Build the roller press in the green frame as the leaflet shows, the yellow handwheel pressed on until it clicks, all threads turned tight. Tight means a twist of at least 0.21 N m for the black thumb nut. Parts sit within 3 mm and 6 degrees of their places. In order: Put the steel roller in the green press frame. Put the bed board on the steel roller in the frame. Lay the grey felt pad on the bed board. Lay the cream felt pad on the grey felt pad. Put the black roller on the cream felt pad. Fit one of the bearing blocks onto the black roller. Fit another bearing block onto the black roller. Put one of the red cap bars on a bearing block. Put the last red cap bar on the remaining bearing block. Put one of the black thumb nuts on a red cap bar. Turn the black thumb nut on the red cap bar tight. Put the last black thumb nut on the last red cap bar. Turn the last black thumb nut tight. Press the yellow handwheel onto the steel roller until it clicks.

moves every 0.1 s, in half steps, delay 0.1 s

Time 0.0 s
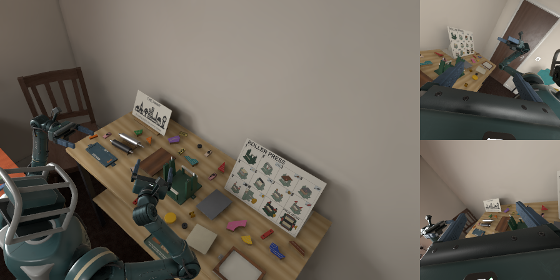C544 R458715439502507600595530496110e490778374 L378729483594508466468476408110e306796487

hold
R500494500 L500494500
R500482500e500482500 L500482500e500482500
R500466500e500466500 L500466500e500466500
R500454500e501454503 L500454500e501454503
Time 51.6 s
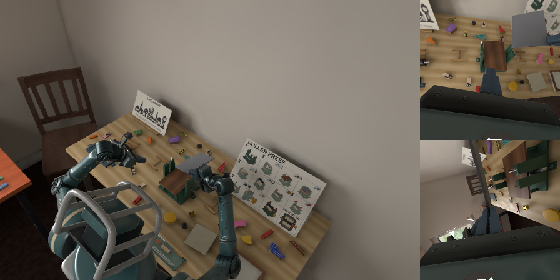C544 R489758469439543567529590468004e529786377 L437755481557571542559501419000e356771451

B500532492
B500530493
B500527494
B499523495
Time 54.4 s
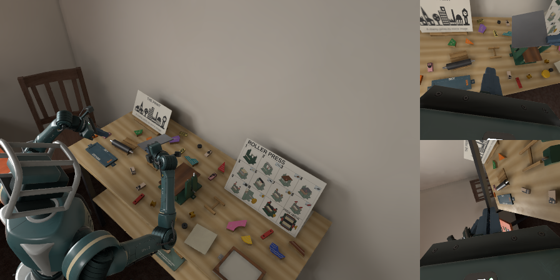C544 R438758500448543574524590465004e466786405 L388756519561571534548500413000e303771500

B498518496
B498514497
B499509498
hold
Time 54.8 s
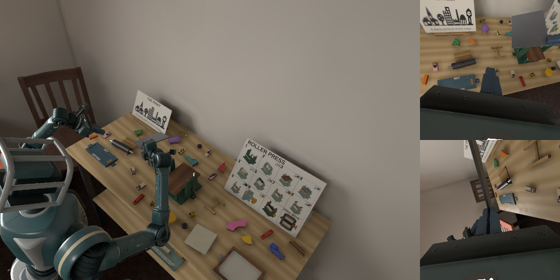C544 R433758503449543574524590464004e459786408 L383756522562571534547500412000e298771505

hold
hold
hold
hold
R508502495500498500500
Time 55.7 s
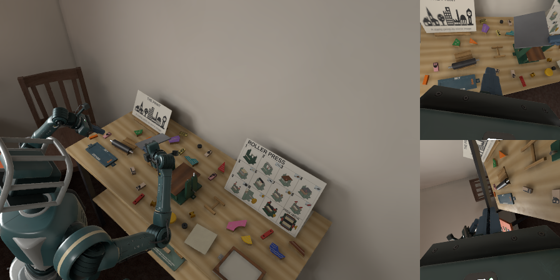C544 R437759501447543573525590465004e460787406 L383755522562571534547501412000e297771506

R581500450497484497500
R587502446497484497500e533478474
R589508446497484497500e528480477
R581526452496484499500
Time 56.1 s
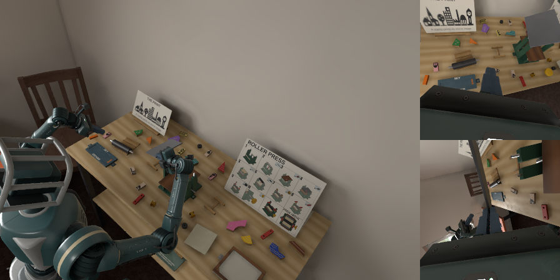C544 R454760490440546566531589467004e467783400 L383755522562571534547501412000e297771506

R570544458496486499500
R551552468499490497500
R534552479499494497500
R519540490
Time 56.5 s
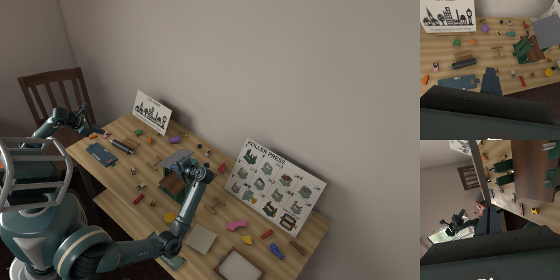C544 R469768481434547558536588469004e472781395 L383755522562571534547501412000e297771506

R506524496
R500512500
R499506502
hold
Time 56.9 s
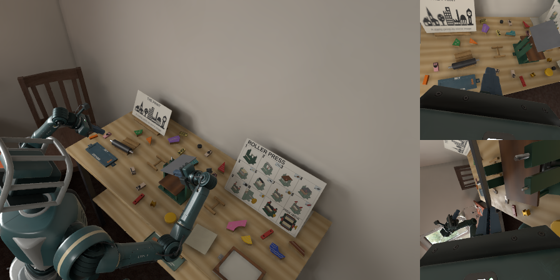C544 R472774479434548557536588469004e472783392 L383755522562571534547501412000e297771506

hold
hold
R501506498500496500500
R503516497499494502500
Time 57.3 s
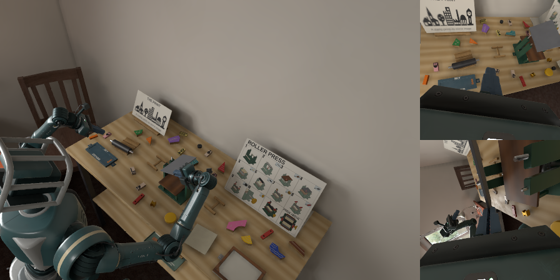C544 R472775479434548557537588469004e472783393 L383755522562571534547501412000e297771506

R503530497497496501500
R503542497497496501500
R503548499
R500546500
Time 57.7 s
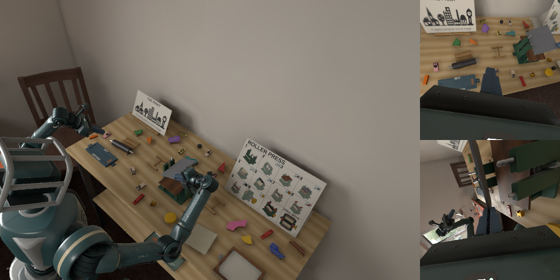C544 R472782479431548554537588469004e471784392 L383755522562571534547501412000e297771506

R500534500
R500520500
R500510500
hold
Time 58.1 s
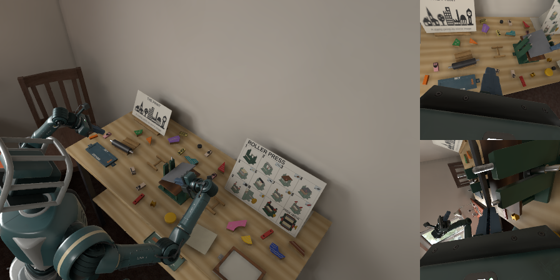C544 R472789479431548554537588469004e470787391 L383755522562571534547501412000e297771506

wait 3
R501502498
R501504498
R500506500
R500506500500500500514
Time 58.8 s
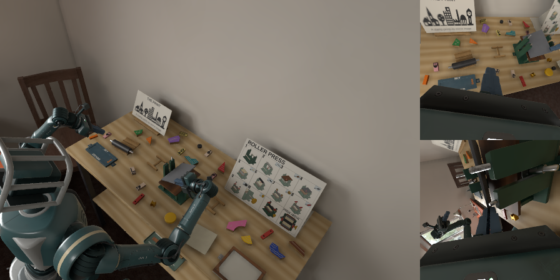C544 R472789479431548554537588469004e470787391 L383755522562571534547501412000e297771506

hold
hold
hold
R500502500
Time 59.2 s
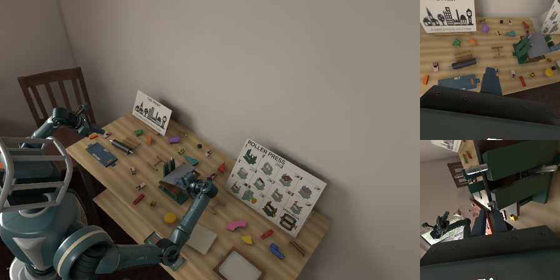C544 R472790479431548554537588469018e470787391 L383755522562571534547501412000e297771506

R503508499e495506502
R506516496
R507524494
R507528492
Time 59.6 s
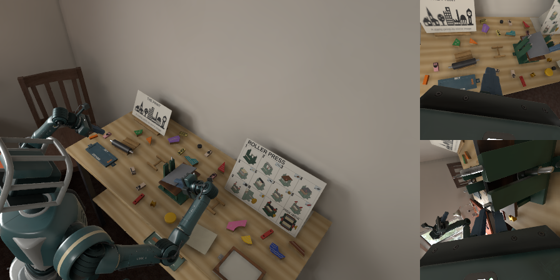C544 R473792478431548554537588469018e469788391 L383755522562571534547501412000e297771506

R507528494
R507524494
R509512493
R512502490
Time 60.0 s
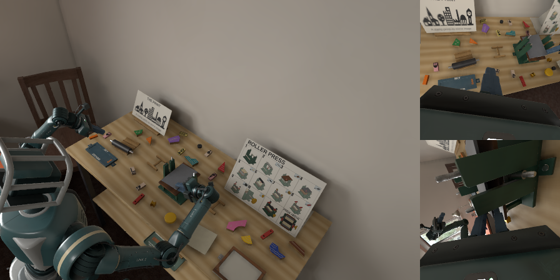C544 R474798477431548554537588469018e469790389 L383755523562571534547501412000e297771506

R515496489
R516492487
R518482486
R519472484
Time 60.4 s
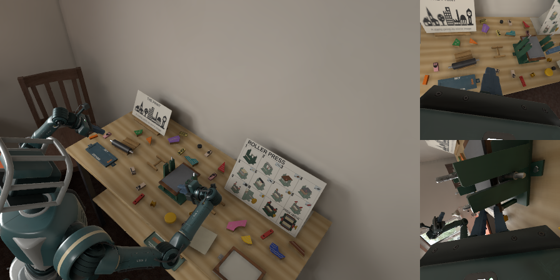C544 R477797474431548554537588469018e470789388 L383755522562571534547501412000e297771506

R513476488
R507484492
R506492496
R503496497
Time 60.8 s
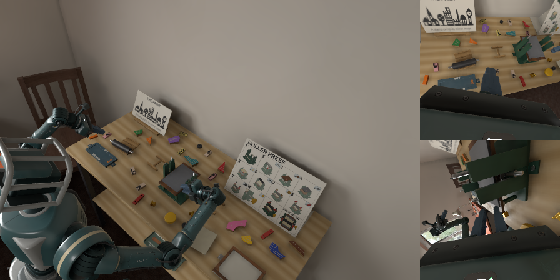C544 R480792472431548554537588469018e472787387 L383755522562571534547501412000e297771506

hold
hold
hold
R499500497500498496500
R501500492502496490500
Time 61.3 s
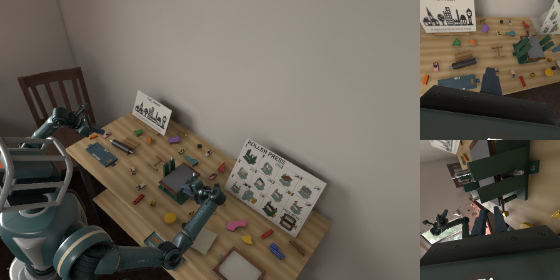C544 R481792471431548554537588469018e472786387 L383755522562571534547501412000e297771506

R503502480505494482500
R503506469506490474500
R505508459507486464500
R507510453508482456500e505506459
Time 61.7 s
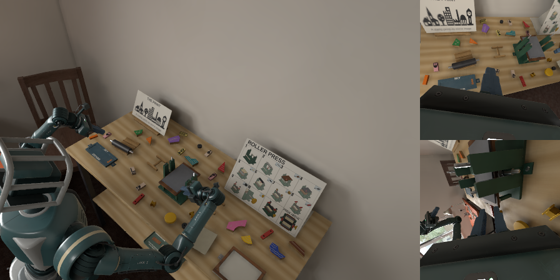C544 R481792467435556552550582473018e473787383 L383755522562571534547501412000e297771506

R508508452509482454500
R507508449509482454500
R507508449510480452500
R509508450510480452500
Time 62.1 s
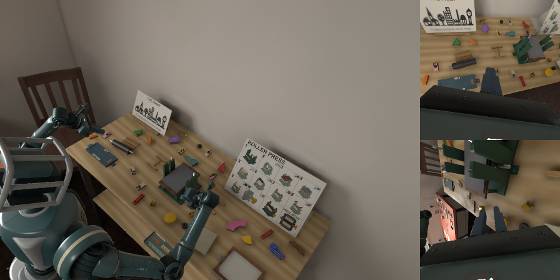C544 R483794456451573549578561487018e475788372 L383755523562571534547501412000e297771506

R510508452509482454500
R510506452507482453500
R510504450510482452500
R510504450509482454505
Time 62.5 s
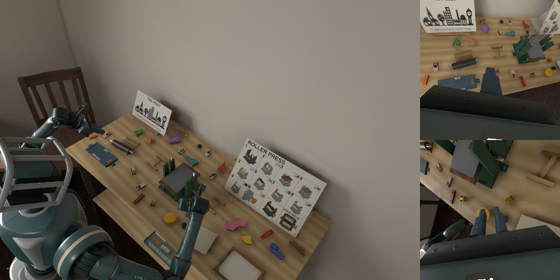C544 R485796445474584548596529502018e476787358 L383755522562571534547501412000e297771506

R510504450509482454500e489494429
R512504453509482454509
R509504454509482454500
R510502452509482454515
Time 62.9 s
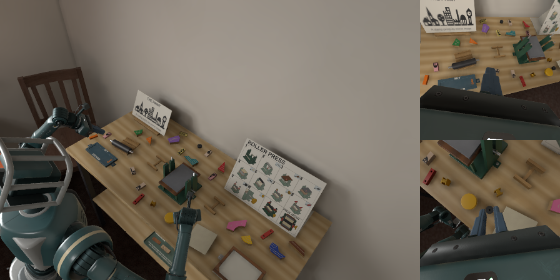C544 R487797434498585552598492517018e473785341 L383755523562571534547501412000e297771506

R510502452510482452500
R509500454510482452506e456486419
R506500455509480454500e442506428
R506500455509482454500e427522438
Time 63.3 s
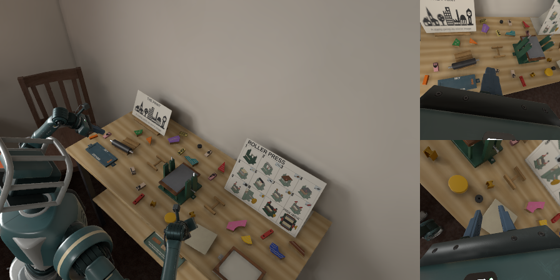C544 R490797424520578560585456528039e466781322 L383755522562571534547500412000e297771506

R507500453509482454500e415532444
R509500454509482454503
R509498454509484454500
R506498455508484456500
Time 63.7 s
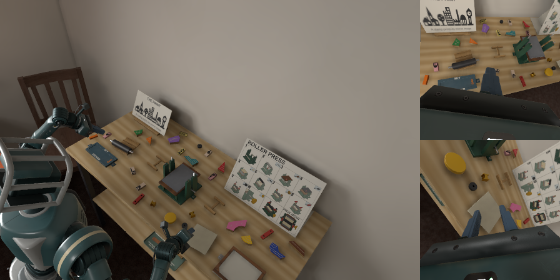C544 R491796414536563569559427535042e447787309 L383755522562571534547501412000e298771506

R505502459506484455500
R508508467507486460500
R510518485506490472500
R513528501504496484500
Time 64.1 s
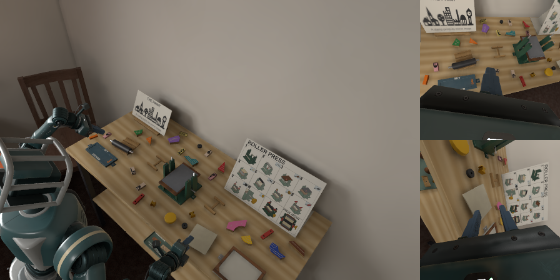C544 R492797405545545577528411536042e428788301 L383755522562571534547501412000e298771506

R509526510500498494500
R505518510
R504510506
R501506503
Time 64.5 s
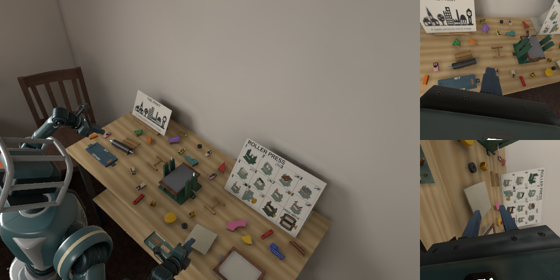C544 R494802406546541579520409535042e426789301 L383755522562571534547501412000e298771506

hold
R500500500
hold
hold
R502510501
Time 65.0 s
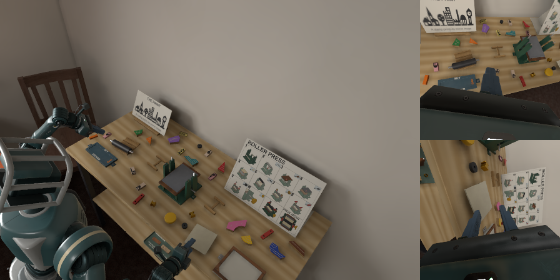C544 R495803406546541579521409535042e427789302 L383755522562571534547501412000e298771506

R503522503
R507538505
R508548507
R509542510
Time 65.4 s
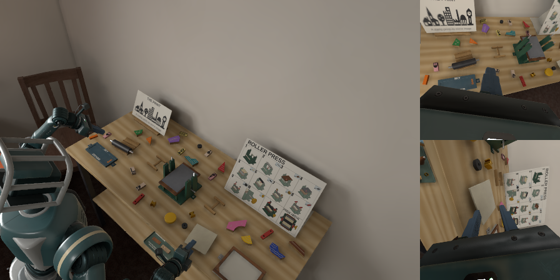C544 R496809407546541579521409535042e427790302 L383755522562571534547501412000e298771506

R509528514
R511518517
R512510520
R511504517
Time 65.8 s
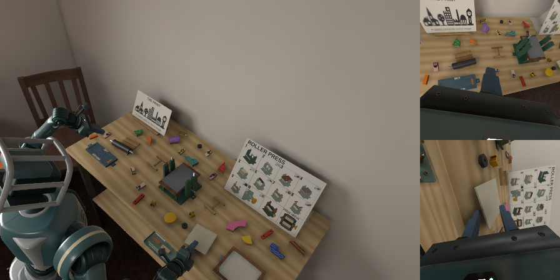C544 R498815411546541579521409535042e428794306 L383755522562571534547501412000e298771506

R508500514
R503502508
hold
R500500500
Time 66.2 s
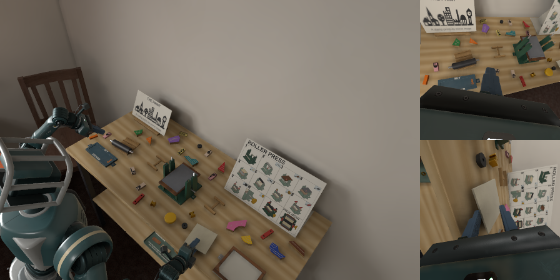C544 R499815413546541579521409535042e431796308 L383755522562571534547501412000e298771506

hold
R500498500500500500460
R500500500500500500460
R500500500500500500461
hold
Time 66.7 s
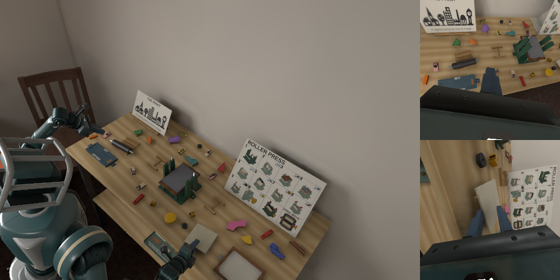C544 R499815413546541579521409535026e431796309 L383755522562571534547501412000e298771506

hold
hold
hold
hold
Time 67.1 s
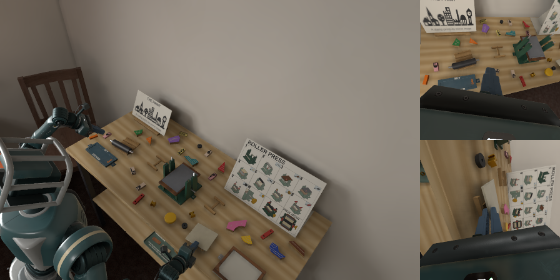C544 R499814413546540579520408535005e431796309 L383755522562571534547501412000e298771506

hold
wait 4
R500498500
R502490501
R501476503497500503500
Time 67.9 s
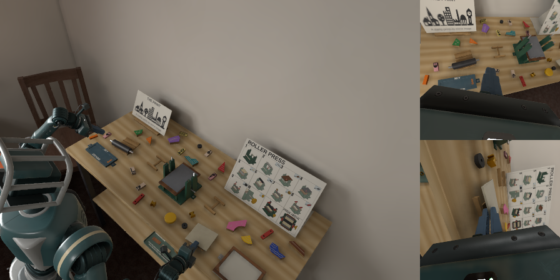C544 R500814413547540579520408534005e431796309 L383755522562571534547501412000e298771506

R501464503
R502452505497500503500
R502446505
R501440503
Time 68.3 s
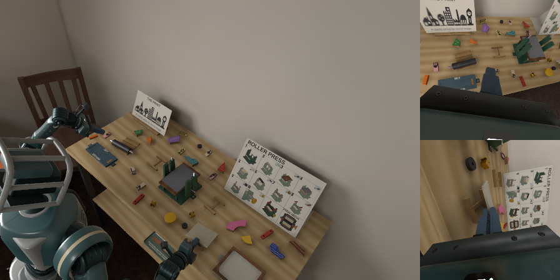C544 R500806414546542578522409536004e434795309 L383755522562571534547501412000e298771506

R500436500
R500438500e529476496
R500446500e529476498
R500460500e520486499
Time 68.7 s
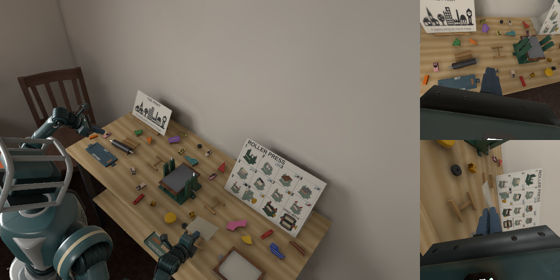C544 R500793414546542578522409536004e440792309 L383755522562571534547501412000e298771506

R500476500e512494502
Re506498502
hold
R500500500
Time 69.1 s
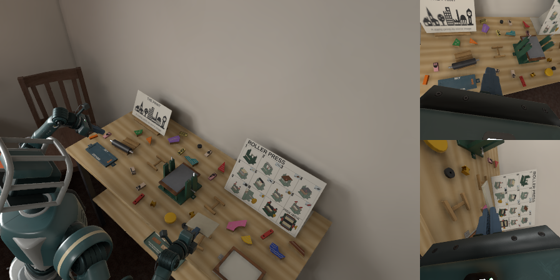C544 R500787414546542578522409536004e443790309 L383755522562571534547501412000e297771506

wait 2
B500496500
B500489500
B500482500
B500477499
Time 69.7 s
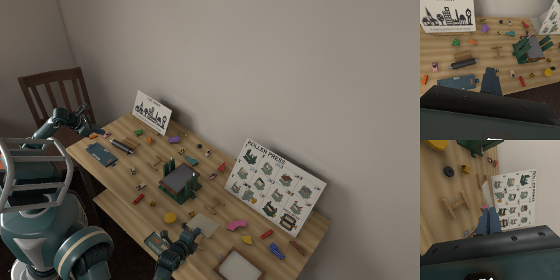C544 R501786413546542578522409536004e444790307 L384756521562571534547500412000e299771505

B500472499
B501469500
B501467500
B500468499
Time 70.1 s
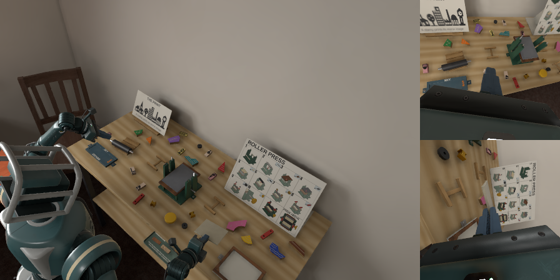C544 R511786405546542578522409536004e453790300 L394755513562571534547501412000e308771497

B500470499
B500474500
B500480500
B500486500
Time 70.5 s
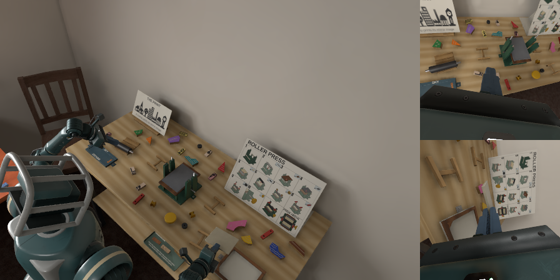C544 R521787396546542578522409536004e463790291 L404755505562571533547501412000e319771489

B500493500
hold
hold
R499494508 B500500500
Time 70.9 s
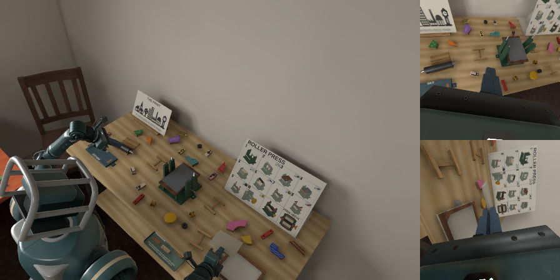C544 R524787393546542578522409536004e466790288 L407755502562571534547501412000e322771486

R502486518
R502476535
R499464553500502500500
R496456565
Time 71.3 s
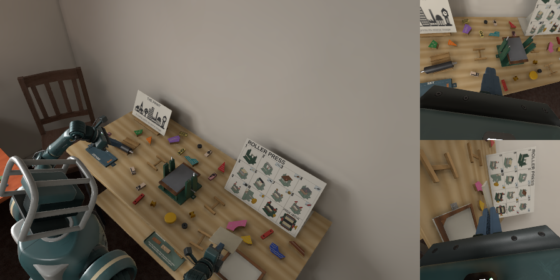C544 R524784398546542578522409536004e472789291 L407755502562571533547501412000e322771486

R497454570499502502500e592450550
R494458571497502501500e587448557
R492462570498502499500e570468570
R490466571500502500500e553496587
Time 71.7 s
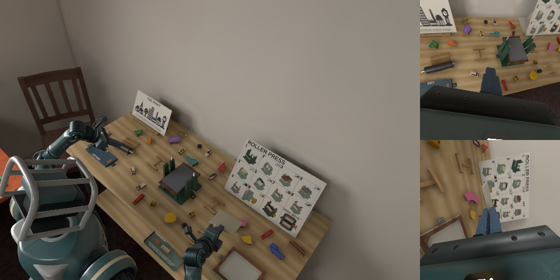C544 R523774413548543576523410537004e490781303 L407755502562571534547501412000e322771486

R482468581499504502500
R473472593
R464478600500502500500
R458484599500504500500
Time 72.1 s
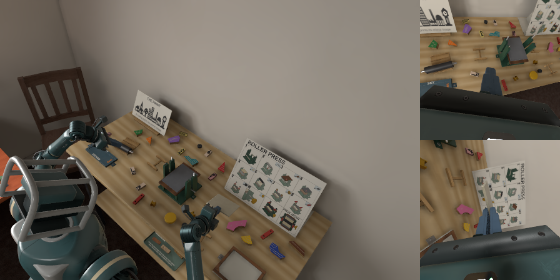C544 R520767431550545575525410537004e500783327 L407755502562571534547501412000e322771486

R454490598500504500500
R451494595500504500500
R446496591500504500500
R440500589e493466590
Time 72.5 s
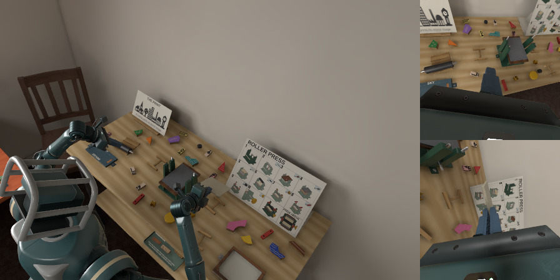C544 R510765453552545573527411536004e499786356 L407755502562571534547501412000e322771486

R435504584497504501500e512432575
R435508580497504501500e507422576
R429508578499504502500e491432578
R425508574499504502500e476442581
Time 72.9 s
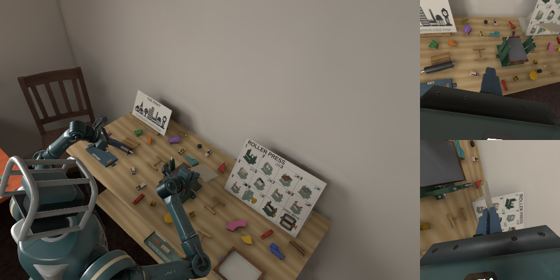C544 R496766472554546570528411537004e499774375 L407755502562571534547501412000e322771486

R419508561499504502500e468444578
R417510548497504501500e467440569
R430512533497504501500e468446556
R445516522499504502500e474458539
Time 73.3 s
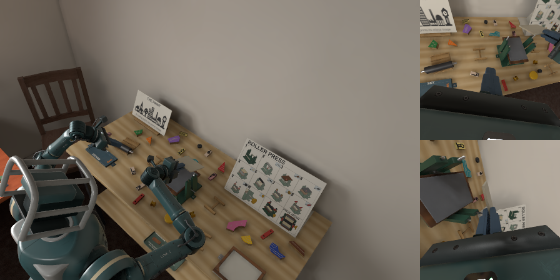C544 R479768486557547568530412536004e493761392 L407755502562571534547501412000e322771486

R470518510e485472522
R490516505e499488504
R498512499e503492499
R500506500e502486501
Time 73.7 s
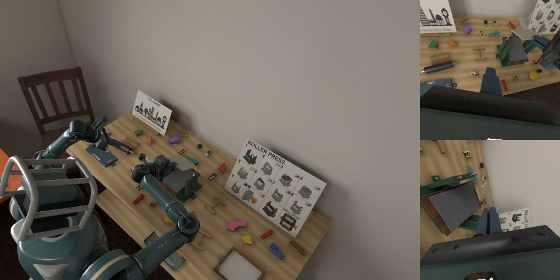C544 R471771489558547566531412536004e489755397 L407755502562571533547501412000e322771486

hold
hold
hold
R500508500
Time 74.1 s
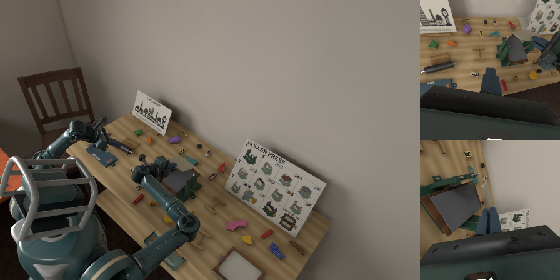C544 R471772489558548567531412536004e489753397 L407755502562571533547501412000e322771486

R499518502497500501500e499492502
R499532502e503488499
R497544501e499490502
R500552500e500496500
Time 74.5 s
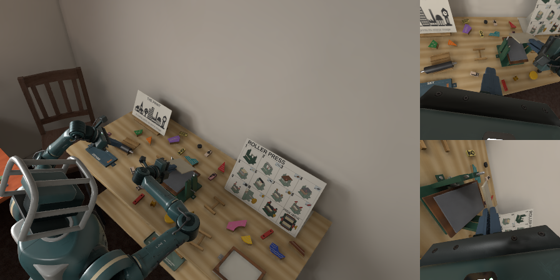C544 R471777490557549566532413537004e489752398 L407755502562571533547501412000e322771486

R500550500e500496500
R501536498e499492502
R500520500e499490502
R500510500e499488502
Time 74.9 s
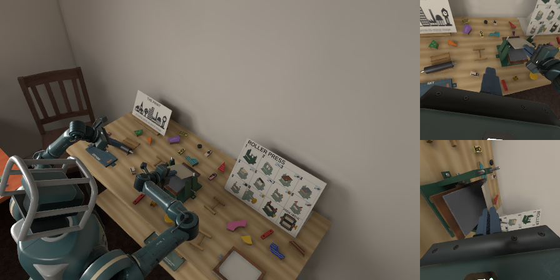C544 R471786489557548566531412537004e489750398 L407755502562571533547501412000e322771486

Re499486502
hold
hold
hold
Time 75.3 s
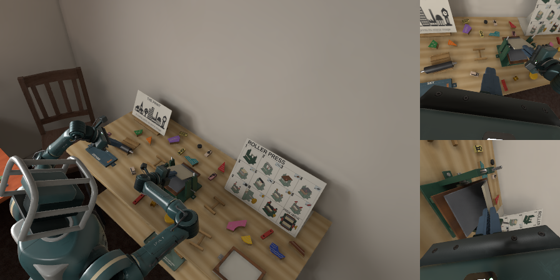C544 R471787490557549566532413537004e489748398 L407755502562571533547501412000e322771486

R498504499e500496500
R497506501e500490500
R499506502502500501500e496486505
R500506500501500503514e499484502
hold
